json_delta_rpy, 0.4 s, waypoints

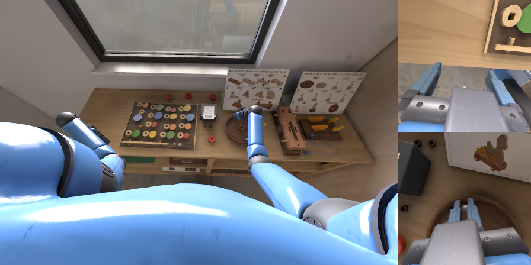R 688 -172 869, 46 27 -85, 51 -86 0, 14. L 341 659 917, 0 0 -100, 0 -100 0, 94. Base. Camera 94 10 1650, 47 7 -88, 15 -99 0

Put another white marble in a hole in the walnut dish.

{"right": {"position": {"x": 0.6, "y": -0.1, "z": -16.0}, "rotation": {"roll": 0.0, "pitch": 0.1, "yaw": 0.0}, "grip": 0.00}, "left": {"position": {"x": 0.2, "y": -0.1, "z": 0.0}}}
